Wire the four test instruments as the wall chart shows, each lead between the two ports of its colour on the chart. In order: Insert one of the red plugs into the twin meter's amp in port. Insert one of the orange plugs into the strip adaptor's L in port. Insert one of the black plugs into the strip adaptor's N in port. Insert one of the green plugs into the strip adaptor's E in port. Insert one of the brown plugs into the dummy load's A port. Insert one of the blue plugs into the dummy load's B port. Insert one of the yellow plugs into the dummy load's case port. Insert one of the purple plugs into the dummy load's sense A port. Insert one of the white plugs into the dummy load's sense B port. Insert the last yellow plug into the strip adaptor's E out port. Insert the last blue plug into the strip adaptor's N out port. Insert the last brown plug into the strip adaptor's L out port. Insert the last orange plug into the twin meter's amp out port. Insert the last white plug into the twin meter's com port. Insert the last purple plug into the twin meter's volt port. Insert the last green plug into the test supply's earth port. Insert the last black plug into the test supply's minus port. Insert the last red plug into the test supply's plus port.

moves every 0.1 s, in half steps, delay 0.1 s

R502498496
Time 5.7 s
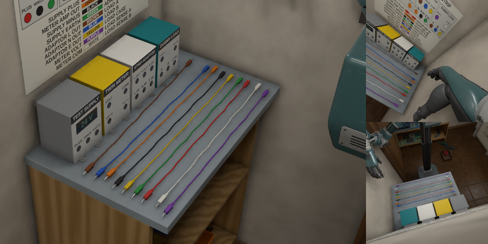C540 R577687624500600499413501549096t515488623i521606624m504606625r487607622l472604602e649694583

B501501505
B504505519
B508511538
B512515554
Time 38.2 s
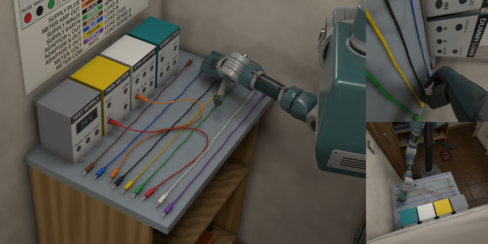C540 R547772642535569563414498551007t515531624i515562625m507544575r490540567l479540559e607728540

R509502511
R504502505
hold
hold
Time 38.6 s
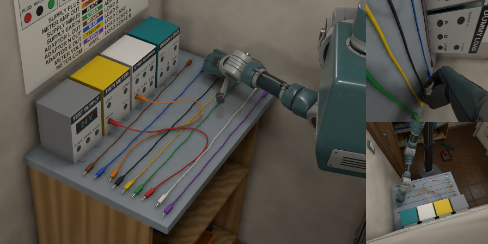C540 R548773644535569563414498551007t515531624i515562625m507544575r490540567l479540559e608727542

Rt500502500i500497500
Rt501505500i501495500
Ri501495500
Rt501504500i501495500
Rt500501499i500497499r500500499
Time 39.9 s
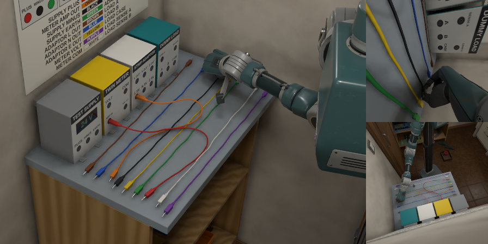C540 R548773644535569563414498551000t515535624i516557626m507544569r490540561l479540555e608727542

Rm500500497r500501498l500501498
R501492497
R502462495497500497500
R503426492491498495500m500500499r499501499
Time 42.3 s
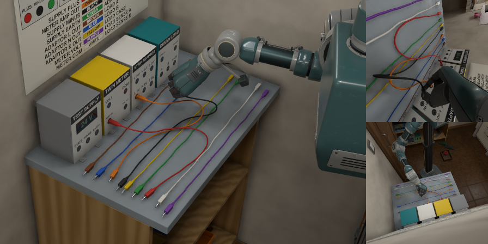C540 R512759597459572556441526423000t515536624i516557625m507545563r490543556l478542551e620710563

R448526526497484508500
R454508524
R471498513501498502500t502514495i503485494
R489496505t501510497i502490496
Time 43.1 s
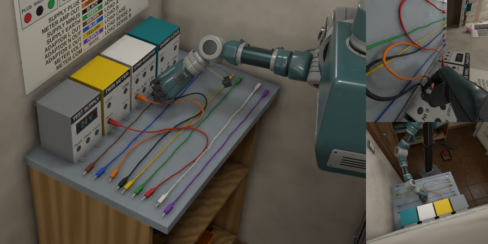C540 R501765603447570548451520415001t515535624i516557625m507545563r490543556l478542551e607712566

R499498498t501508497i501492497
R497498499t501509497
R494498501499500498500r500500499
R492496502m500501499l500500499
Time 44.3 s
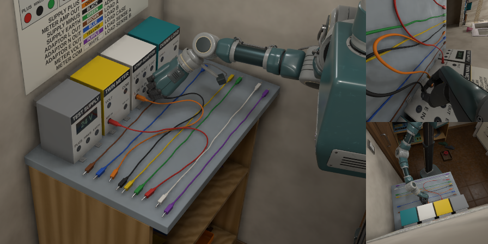C540 R497765605448571547451520415001t515535624i516556625m507545563r490543556l478542551e602711567

Rt501515495i502485494
R498498501t501521492i503480491
R494496505t503530486i506471484
R488496508t503531485
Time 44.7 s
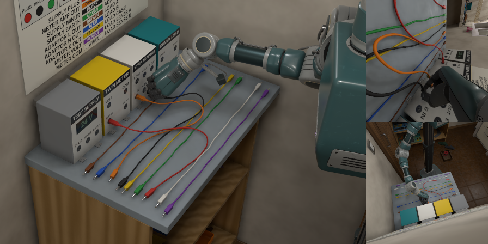C540 R497765605448571547451520415000t515536624i519556625m507545563r490543556l478542551e602711567

R483494510t503530486i500471484
R477494513
R478492515
R477494517
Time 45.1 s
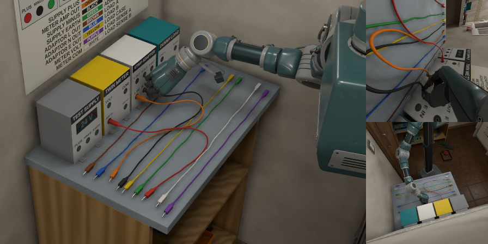C540 R495765606448571547451520415000t515537624i517556625m507545563r490543556l478542551e599711568

R479494516
R481492515
hold
hold
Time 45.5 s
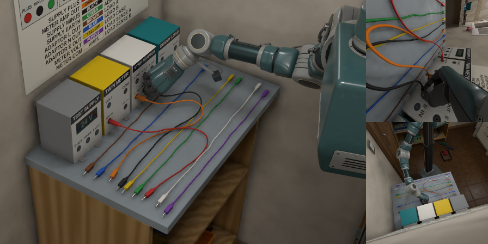C540 R494765607448572546451520415000t517537623i517556625m507545563r490543556l478542551e597711568

R494494505
R505494497t501522491i504477489
R506496495t500508497i501492497
R508490494501502502500t501500500i500501500
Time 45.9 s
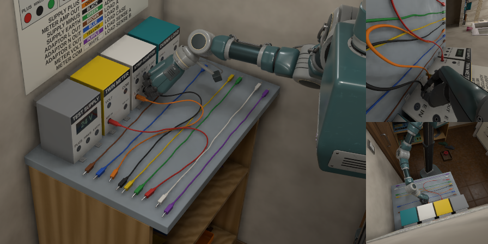C540 R494765607448571547451520415000t517537623i516556625m507545563r490543556l478542551e599711568

R516458491503508501500t501499500
R529426491505518497500t501498500i500501500
R554418504508536494500t500496500i500503500m500500501r500500501l500500501e565474512
R573432519510552493500t499495501i499505500m500498504r500499502l500499504e567486498
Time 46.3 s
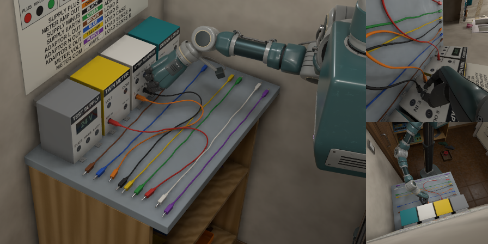C540 R497757606451570551446522419001t517536623i516558626m507545563r490543556l478542551e605709570

R580454531508560494500t498496501m500497506r500498506l501497504e556506479
R582474535506564495500m500499504r500499504l501498505e541522464
R582492535503566497500m500500503l500500503e528536452
R582500535502566499500m500500502r500500502l500500503e519542445
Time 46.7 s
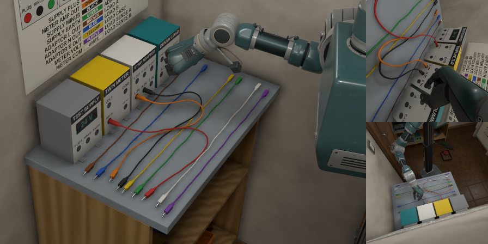C540 R516746613482568571417529452007t516531625i515563626m507543568r490541561l479539556e619711563

R581506533500564504500e511546438
R580510531500564509500m499500502r500500502
R580514531500564515500m499500502r500500502l500500502
R580518531500562520500m500500502
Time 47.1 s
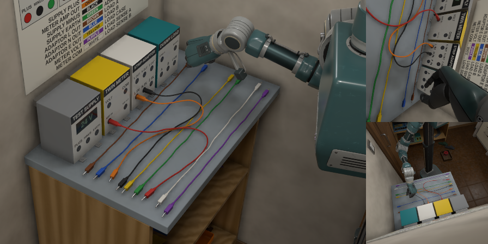C540 R533747621512568572403524493008t515530625i515563626m506543570r490541563l478539558e621720550

R582526530504560522500m500500502r500500502
R582534530506556523500m500500502r500499501
R572550526508552523500r500499501
R558564520509544520500m500501502
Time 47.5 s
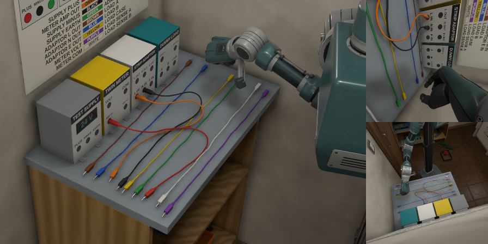C540 R548751627527570566405510529008t515530625i515563626m506543573r490541565l478539560e620726538

R537568509508528512500
R521560502504512505500
R508540498
R504520498500502500500
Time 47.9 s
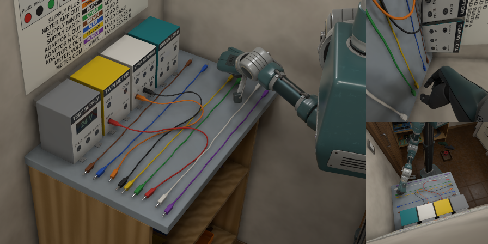C540 R558763630534570563413498549008t515530625i515563626m506543574r490540566l478539560e615731526

hold
hold
hold
R498514501500502500500e497498508
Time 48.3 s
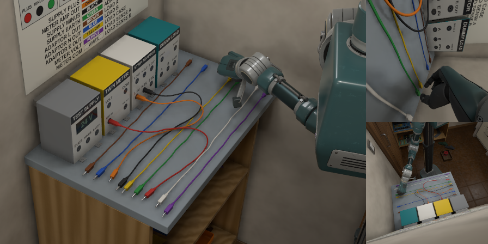C540 R558766631535570563413498550008t515530625i515563626m506544574r490540566l478539560e614731526

R497528503500504500500e500498513
R497532503
R502526504
R509516511
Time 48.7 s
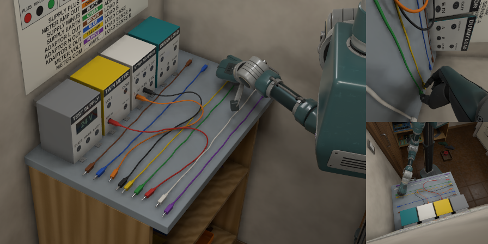C540 R558770631536570562414499552008t515530625i515563626m506544574r490540566l478539560e614731527

R516506521
R518500525
R514500520
R508502512
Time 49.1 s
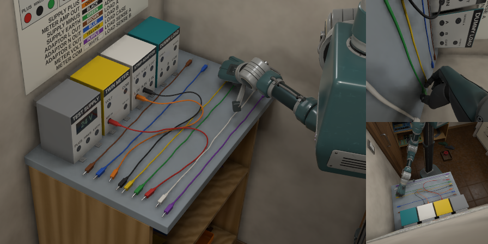C540 R560773635536570562414499552008t515530625i515563626m506544574r490540566l478539560e615730530

hold
R502502499
Rt500503500i500497500
Rt500506500i500495500
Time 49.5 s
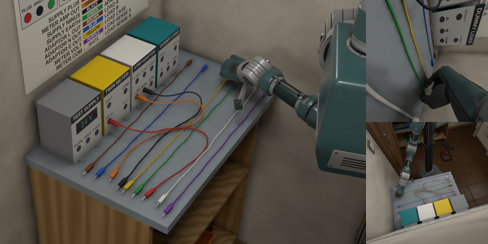C540 R561773637536570562414498552008t515530625i515563626m506544574r490540566l478539560e615730531

Ri501495500
Rt501506500i501494500
Rt501505500i501493500
Rt501503499i501495499
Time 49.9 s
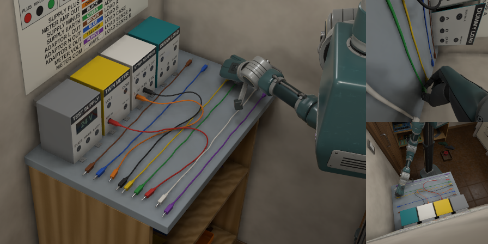C540 R561773637536570562414498552001t514535625i516559626m506544574r490540566l478539560e615730531

Rt501509497i501490496m500500498r500500498l501500498
Rt502515494i503485493m500500497r500500497
Rt502517494i503484493m500500497l501500497
Rt502517494i503483493m500500497r500500497
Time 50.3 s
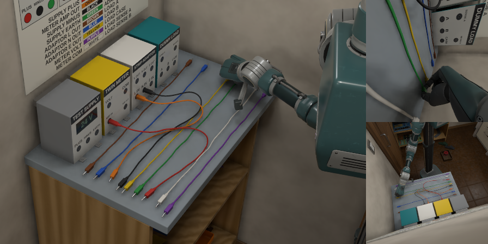C540 R561773637536570562414498552000t515537624i516558626m506544572r490540564l479539558e615730531

Rm500500497r500500497l501500497
Rm500500497r500500497
Rm500500497r500500497l500500498
R500494496498500501500m500500497r500500497l500500498
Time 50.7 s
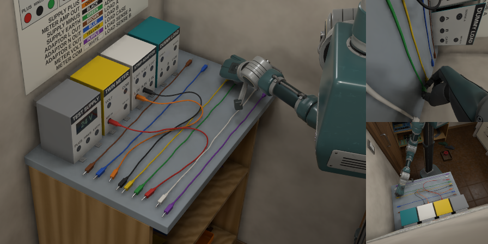C540 R561773637536570562414498552000t515537624i516558626m507544569r491540560l480539555e615730531

R499462494496498502500
R501422493495496503500t502514496i503485495m500500497r499501498l500501498
R505386487488492503500t501512496i502487495m500500497
R502370475480486505500t502511496i502488496
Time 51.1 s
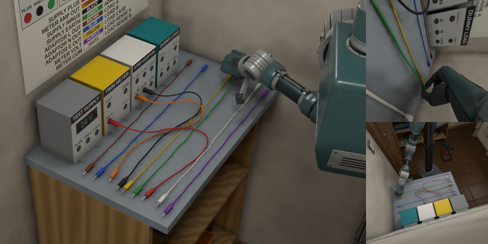C540 R561763636534572560413499550000t515537624i516558626m507544565r490540557l479540552e622727535

R484368461473476504500t502512496i502487495m500501498r500501499l500501499
R461382448472470502500t502514495i502485495
R431412435477460497500t502516494i502484494r500502499l500501499
R409446427482450495500t502517494i503483494
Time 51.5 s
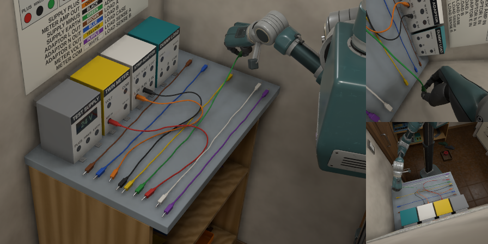C540 R558741629524582552407504537000t515537624i516557626m507545563r490541556l478541552e630719546

R404476430490442492500
R410498438496438491500
R420514446504436494500e486476537
R430526453509436496500e491480528
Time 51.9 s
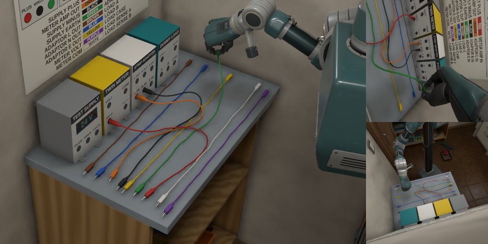C540 R537735614507585553401512493000t514537624i517557626m507545563r490543556l478541551e627711559

R440538461513436499500e496480524
R448548469513436500500e497480523
R460560479514438502500
R467570486515438504500
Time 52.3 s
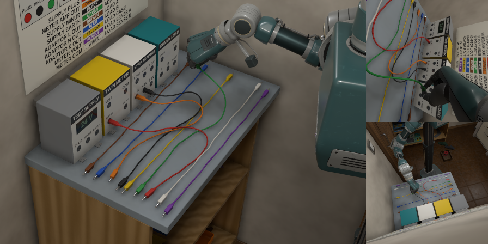C540 R525742607486581557412516456000t514537624i517557626m507545563r490543556l478541551e627708563

R472580491515438509500
R471580498514440511500e471502513
R460570509513450509500t504516494i502483493e447518509
R451556518510462507500
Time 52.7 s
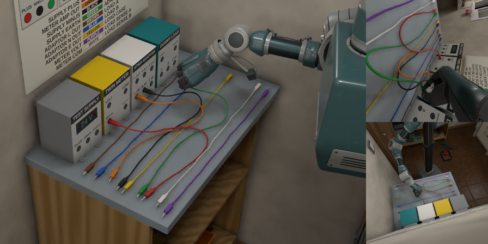C540 R517760606455573552440519422000t514537624i517557626m507545563r490543556l478541551e621707567

R449532523504478505500
R454510524501492502500t502517494
R470498516
R487496506t502512497i502488496
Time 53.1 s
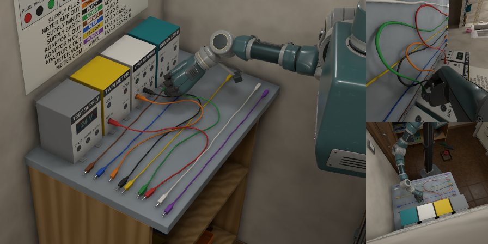C540 R506766611447570547451520415000t514537624i516557626m507545563r490543556l478541551e609709569

Rt502508498i501492497
Rm500500501
Rr500500501l500500501
hold
